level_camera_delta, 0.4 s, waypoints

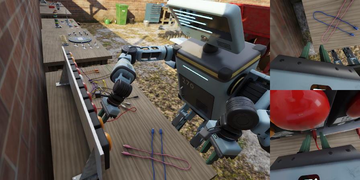R -128 552 499, -50 83 -26, -47 -1 89, 32. L 297 458 287, -8 100 -1, -5 1 100, 32. Base. Camera 686, 5 57 82, 100 -9 0

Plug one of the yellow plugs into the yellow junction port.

R525444546500501500500 L500500501 B500500500
